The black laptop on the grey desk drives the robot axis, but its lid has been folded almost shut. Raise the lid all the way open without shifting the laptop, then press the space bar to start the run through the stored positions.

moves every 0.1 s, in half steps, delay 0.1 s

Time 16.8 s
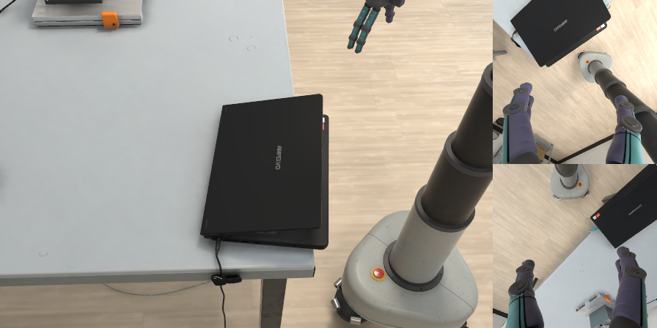C552 R569628492500600500432500427083t500450596i508549597m492549597e613552501 L553636426500600500568500573083t500550596i508451597m492451597e557538424

hold
L494504495502494504500
L487512488503486510500
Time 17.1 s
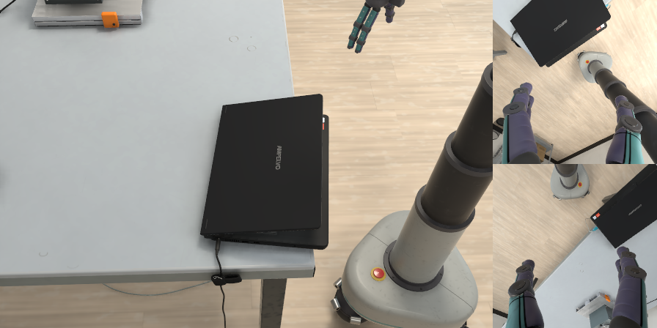C552 R569628492500600500432500427083t500450596i508549597m492549597e613552501 L552637425499600500567501574083t500550596i508451597m492451597e557538423

L480522482504480517500
L476526479504476519500
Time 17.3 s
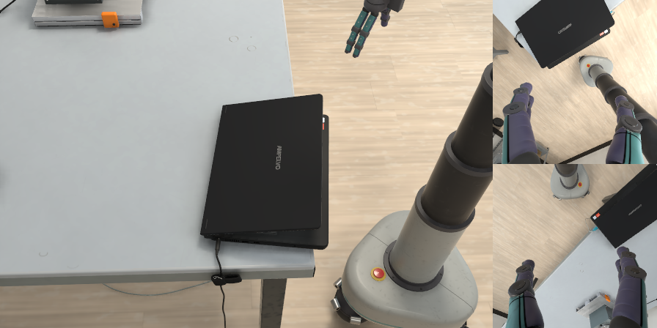C552 R569628492500600500432500427083t500450596i508549597m492549597e613552501 L550639424493600501561503579083t500550596i508451597m492451597e554541421

L475528475504474521500
L475530473505472523500
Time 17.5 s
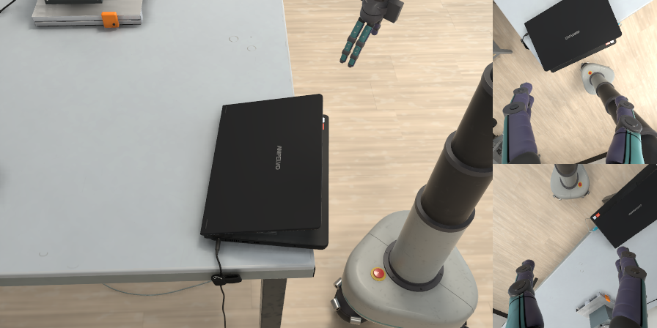C552 R569628492500600500432500427083t500450596i508549597m492549597e613552501 L547642421485599502553506585083t500550596i508451597m492451597e550544418

L477532471505472525500
L480534467503472525500
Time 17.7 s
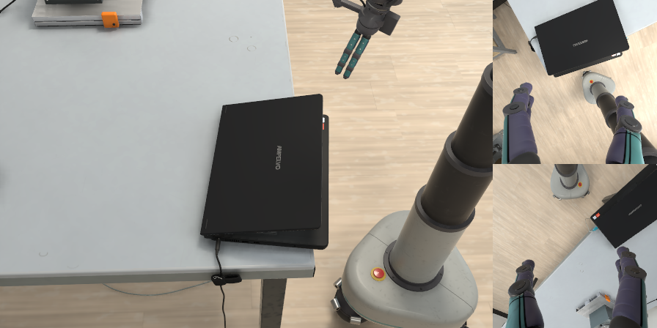C552 R569628492500600500432500427083t500450596i508549597m492549597e613552501 L544646418476597502543509590083t500550596i508451597m492451597e547549413

L486534466503472525500
L490532465503474525500
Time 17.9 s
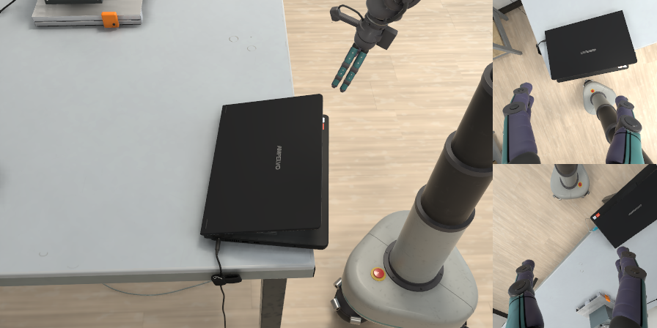C552 R569628492500600500432500427083t500450596i508549597m492549597e613552501 L543649414467594500532511594083t500550596i508451597m492451597e543555408

L496532461503474525500
L503530460503472525500
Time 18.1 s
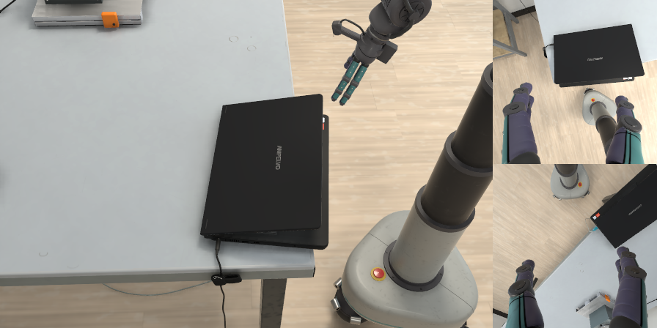C552 R569628492500600500432500427083t500450596i508549597m492549597e613552501 L542653410459591497521512597083t500550596i508451597m492451597e541562403

L509526459503474525500
L515524457503474525500
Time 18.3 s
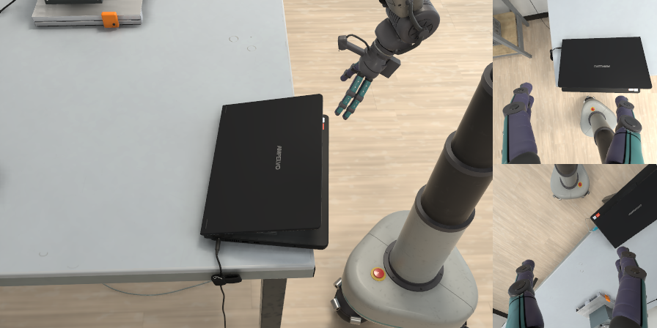C552 R569628492500600500432500427083t500450596i508549597m492549597e613552501 L542656405451587494510513599083t500550596i508451597m492451597e541569397

L519522456503474525500
L521518456501474526500
